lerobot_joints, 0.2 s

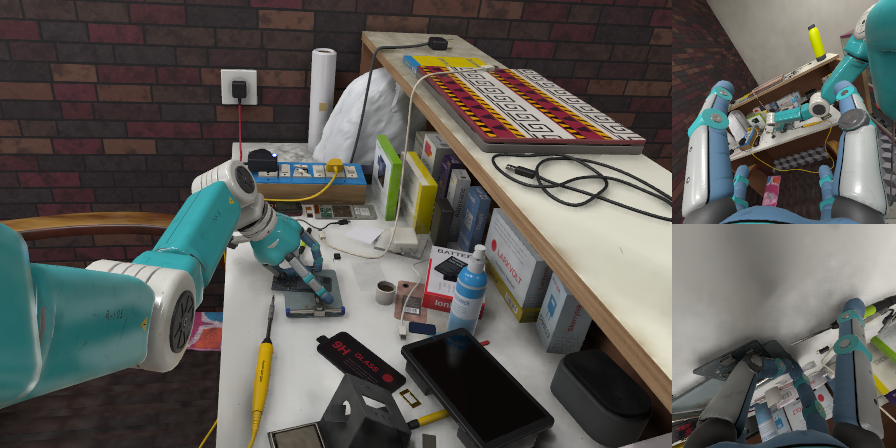R joints 45 14 23 48 -35 -75 62, 585 -535 9, 15 -60 -79, 24 -75 62, 0, tips 0 2 116, 81 0 120, 0 13 126, -80 0 120. L joints 35 41 -13 135 -83 50 -86, 337 62 396, 8 -99 -7, -95 -10 31, 126, tips 0 73 123, 73 0 123, 0 -73 123, -73 0 123. Torso joints 432. Camera -131 -443 528, 85 -16 -51, -14 -99 7
{"right_j1.pos": 44.5, "right_j2.pos": 14.2, "right_j3.pos": 23.2, "right_j4.pos": 48.5, "right_j5.pos": -34.9, "right_j6.pos": -75.1, "right_j7.pos": 62.0, "right_grip.pos": 0, "right_thumb_x.pos": 0.0, "right_thumb_y.pos": 2.3, "right_thumb_z.pos": 116.0, "right_index_x.pos": 81.3, "right_index_y.pos": 0.0, "right_index_z.pos": 119.8, "right_middle_x.pos": 0.0, "right_middle_y.pos": 13.4, "right_middle_z.pos": 125.6, "right_ring_x.pos": -79.5, "right_ring_y.pos": 0.0, "right_ring_z.pos": 120.0, "left_j1.pos": 35.4, "left_j2.pos": 41.4, "left_j3.pos": -13.2, "left_j4.pos": 135.3, "left_j5.pos": -82.9, "left_j6.pos": 49.9, "left_j7.pos": -86.0, "left_grip.pos": 100, "left_thumb_x.pos": 0.0, "left_thumb_y.pos": 72.7, "left_thumb_z.pos": 123.1, "left_index_x.pos": 72.8, "left_index_y.pos": 0.0, "left_index_z.pos": 123.1, "left_middle_x.pos": 0.0, "left_middle_y.pos": -72.8, "left_middle_z.pos": 123.1, "left_ring_x.pos": -72.8, "left_ring_y.pos": 0.0, "left_ring_z.pos": 123.1, "t1.pos": 431.7}

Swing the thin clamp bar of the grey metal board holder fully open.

{"right_j1.pos": 43.6, "right_j2.pos": 14.2, "right_j3.pos": 23.1, "right_j4.pos": 48.2, "right_j5.pos": -34.9, "right_j6.pos": -73.5, "right_j7.pos": 62.4, "right_grip.pos": 0, "right_thumb_x.pos": 0.0, "right_thumb_y.pos": 16.1, "right_thumb_z.pos": 105.1, "right_index_x.pos": 84.4, "right_index_y.pos": 0.0, "right_index_z.pos": 118.1, "right_middle_x.pos": 0.0, "right_middle_y.pos": -29.6, "right_middle_z.pos": 84.6, "right_ring_x.pos": -75.4, "right_ring_y.pos": 0.0, "right_ring_z.pos": 122.3, "left_j1.pos": 35.7, "left_j2.pos": 41.3, "left_j3.pos": -13.5, "left_j4.pos": 135.1, "left_j5.pos": -83.1, "left_j6.pos": 49.9, "left_j7.pos": -85.9, "left_grip.pos": 100, "left_thumb_x.pos": 0.0, "left_thumb_y.pos": 72.7, "left_thumb_z.pos": 123.1, "left_index_x.pos": 72.8, "left_index_y.pos": 0.0, "left_index_z.pos": 123.1, "left_middle_x.pos": 0.0, "left_middle_y.pos": -72.8, "left_middle_z.pos": 123.1, "left_ring_x.pos": -72.8, "left_ring_y.pos": 0.0, "left_ring_z.pos": 123.1, "t1.pos": 431.4}
